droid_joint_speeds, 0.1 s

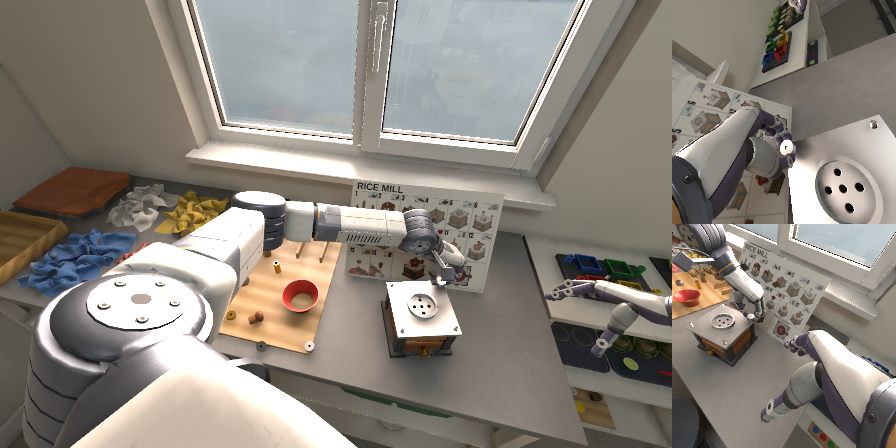R joints 54 21 -39 59 82 -78 -26, 633 -101 223, -34 26 -90, 61 79 0, 96, tips 15 -12 123, 21 106 124, 4 106 125, -13 107 122, -28 104 102. L joints 56 39 -75 85 53 -45 19, 619 154 131, -1 1 -100, -86 51 1, 17, tips 14 -32 124, 23 -65 125, 6 -63 125, -10 -42 57, -22 -41 51. Torso joints 888. Base. Camera 111 56 753, 53 49 -69, 68 -74 0

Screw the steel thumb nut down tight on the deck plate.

[0.00, 0.00, 0.00, 0.01, 0.00, 0.00, 0.01, 0.00, 0.000, 0.000, 0.000, 0.000, 0.000, 0.000, 0.000, 0.000, 0.000, 0.000, 0.000, 0.000, 0.000, 0.000, 0.000, 0.07, -0.09, 0.05, -0.49, 1.55, -0.06, -2.45, 0.97, 0.008, -0.024, -0.012, 0.000, 0.012, -0.012, 0.000, 0.010, -0.010, 0.000, 0.000, 0.000, 0.000, 0.000, 0.000, 0.000, 0.000, 0.000, 0.00]
